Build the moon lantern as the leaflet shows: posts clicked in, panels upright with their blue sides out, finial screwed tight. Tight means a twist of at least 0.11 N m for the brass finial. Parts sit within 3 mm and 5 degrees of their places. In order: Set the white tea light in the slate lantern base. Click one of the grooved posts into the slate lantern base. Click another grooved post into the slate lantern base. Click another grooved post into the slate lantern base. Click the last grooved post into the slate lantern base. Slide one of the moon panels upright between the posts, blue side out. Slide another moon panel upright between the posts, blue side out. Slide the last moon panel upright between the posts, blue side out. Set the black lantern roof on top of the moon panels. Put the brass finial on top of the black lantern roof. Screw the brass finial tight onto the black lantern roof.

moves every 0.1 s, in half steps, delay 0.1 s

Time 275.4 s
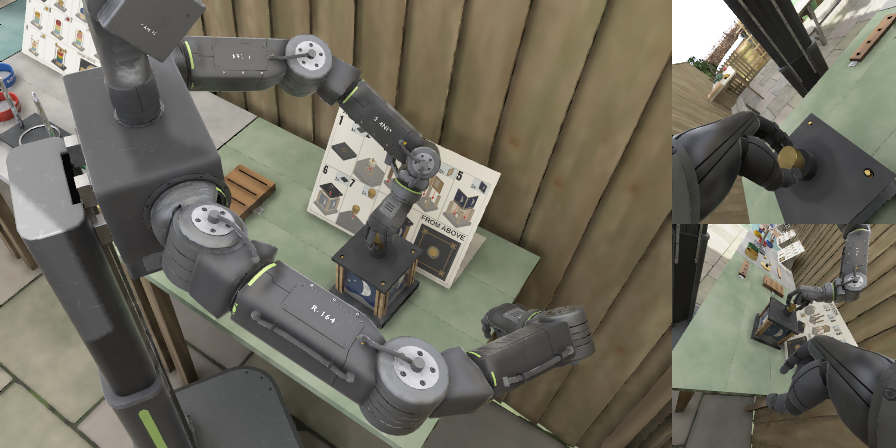C549 R572737392500600501456499590018t512517605i513561605m505536562r492533555l482533550e522672341 L526753462500600500575500566026t512481605i520442606m504443605r492466548l482465543e486673502

Lt500502500i500498500m500498500
Lt500503500i500497500m500497500
Li500497500m500496500
hold
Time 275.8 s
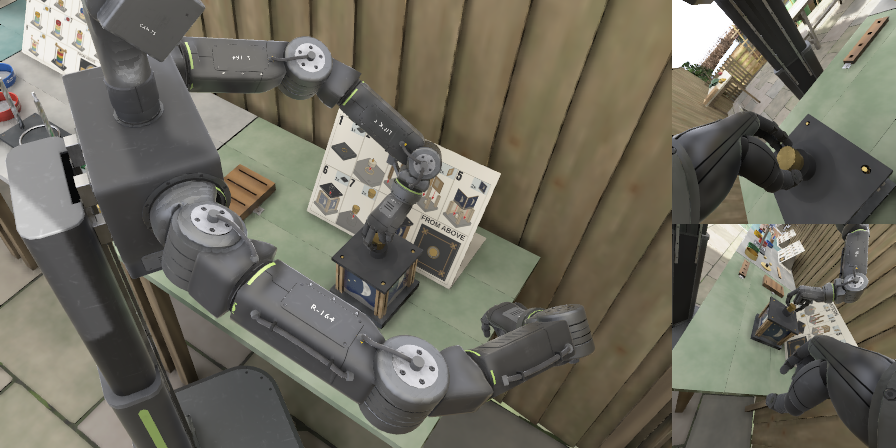C549 R572737392500600501456499590018t512517605i513561605m505536562r492533555l482533550e522672341 L526753463500600500575500566032t512484604i520439606m504439605r492467548l482465543e486673501

L496498501500492500500i500497500r500500502l500501502
L496498501500454500500i500498500r500499504l500501503
L496498501500410500500m501500500r500500504
L496498501500378500500r500501503l501502503
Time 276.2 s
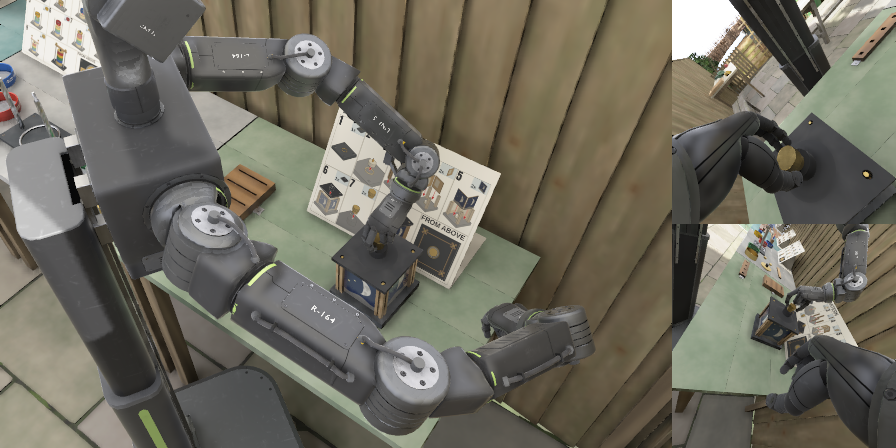C549 R573737392500600501456499590018t512517605i513561605m505536562r492533555l482533550e522672341 L526753462500600501559499581035t512485604i520437606m505437605r492466551l482466546e484672507

L495498503498364499500r500500502l501502503
L496496501498360499500r500500502
L496496499496364499500
L497494497496392499500r500500502l500499501
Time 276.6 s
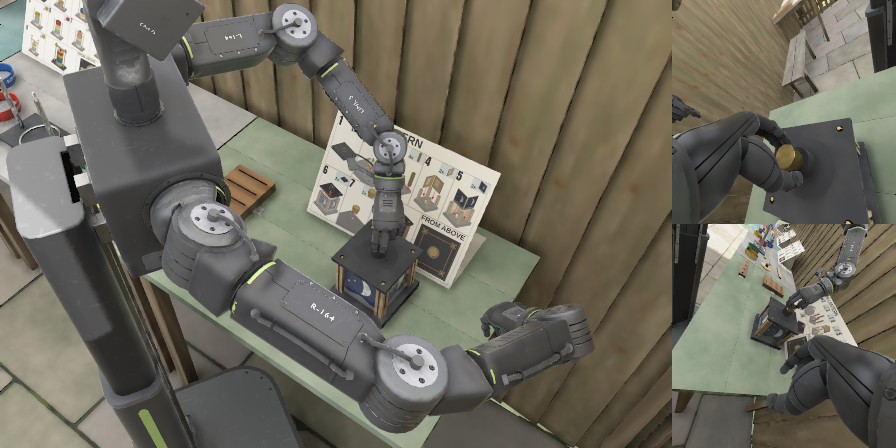C549 R572737392500600501456499590018t512517605i513561605m505536562r492533555l482533550e522673341 L526753463499600502483498599035t512485604i520437606m506437605r492467554l483468549e478664521

L496496499496422499500
L496496499496448499500
L496498501499458497500l500500501
L496496501499462497500
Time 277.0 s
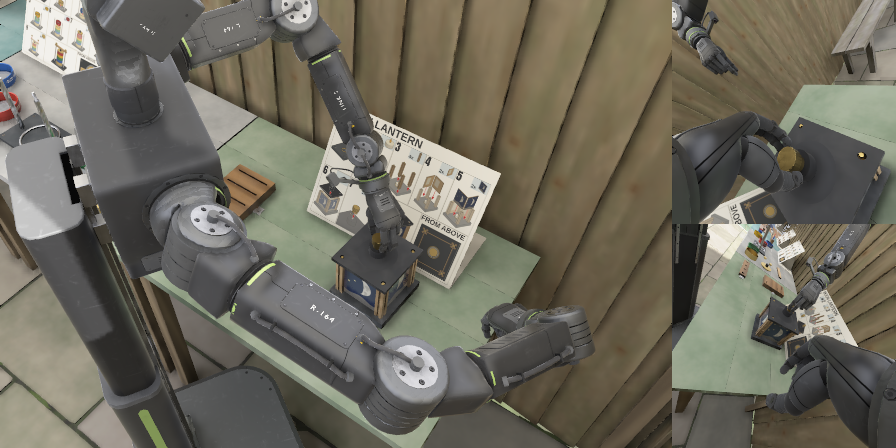C549 R572737392500600501456499590018t512517605i513561605m505536562r492533555l482533550e522673341 L526753462499600500446500584035t512485604i520437606m506437605r492467555l482467550e480653518

L497498501500460500500e514468471
L497498501500456500500
L499500502500430500500e507492485
L497500501500398500500e503512497
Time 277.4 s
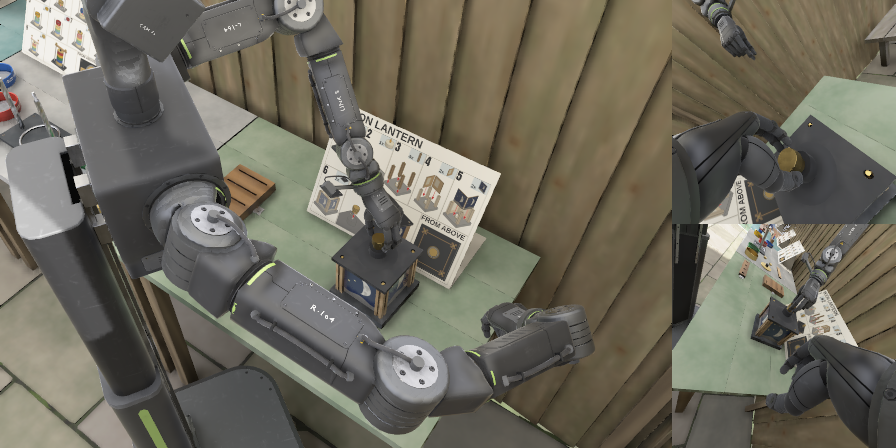C549 R572737392500600501456499590018t512517605i513561605m505536562r492533555l482533550e522673341 L526752462500600499425501566035t512485604i520437606m506437605r492467555l482467550e482649514

L497500503500374500500e498550512
L494500504501364503500e489596526
L492500504501362503500e482632521
L492502506501360503500t500497500i500503500m500502500
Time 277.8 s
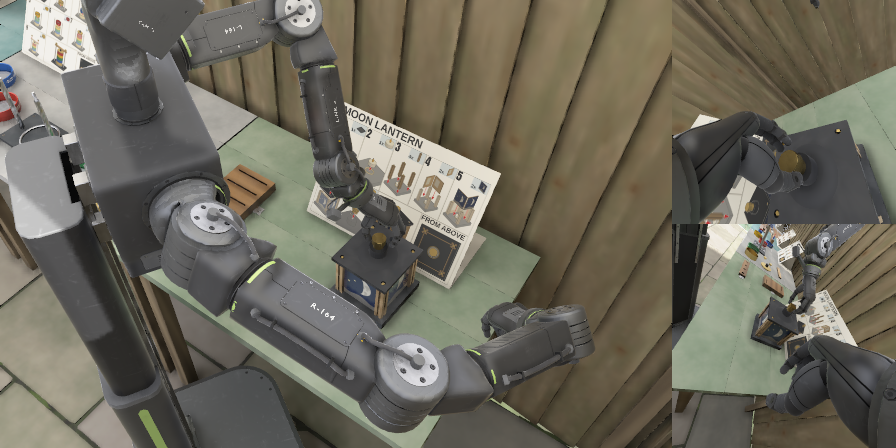C549 R572737392500600501456499590018t512517605i513561605m505536562r492533555l482533550e522673341 L526752462500600499400500496036t512485605i520437606m506437605r492467555l482467550e480661517

L492500506501360503500t500495500i500506500m500505500e522574442
L494502500500364500500t500495500i500507500e550500395
L497498497501402498500t500495500i500507500m500505500e547470404
L501496498503452497500t500496500i499502499m500505500
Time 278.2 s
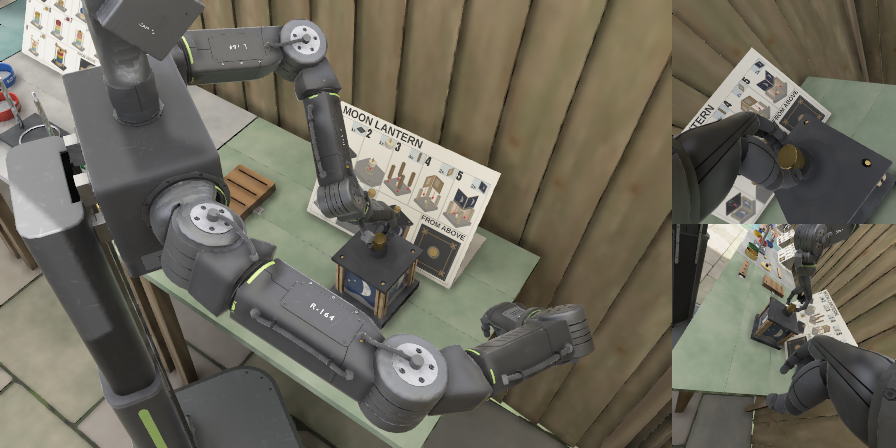C549 R573737392500600501456499590018t512517605i513561605m505536562r492533555l482533550e522672341 L525753462499600499433499425026t512481605i521443606m506442606r492467555l482467550e486667505

L500496500501522498500t500499500i499503499m500501500e507468492
L497496503501580498500t502494499i499504499m500502499l500500499e485478544
L497498503500618500500t502489497i499507499m500504498r500500498l500500498e466488581
L497498503500634500500t501486497m499505498
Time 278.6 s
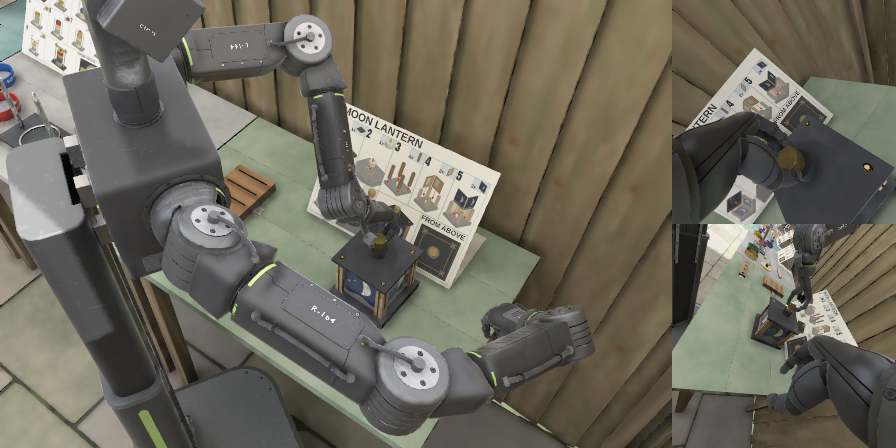C549 R572737392500600501456499590018t512517605i513561605m505536562r492533555l482533550e522672341 L526753463499600500408499461024t514480605i520443606m506443605r492467554l482467549e485663509

L497498501499640497500t500487497i499507498r500500497l501500498
L497496501499642497500t499487497i499508498m500505499l501500498e472452552
L496496499498642499500r500500498
L496496501498640499500m500505498r499500498l500500498
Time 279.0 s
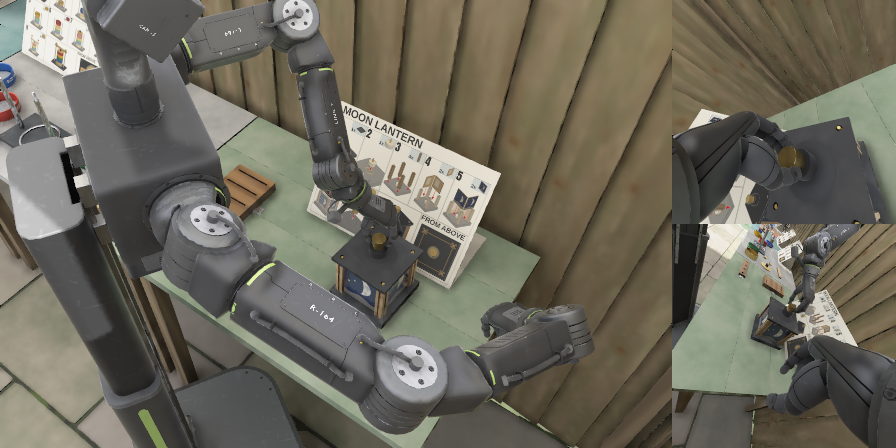C549 R572737392500600501456499590018t512517605i513561605m505536562r492533555l482533550e522672341 L526753462500600500405500532024t513480605i520443606m505443605r492467552l483467547e479657519

L495498503498640499500
L495496503498640499500r500500498l500500498e522474461
L496496501500640500500e525504458
Re504502506 L495496503502642501500e519542468
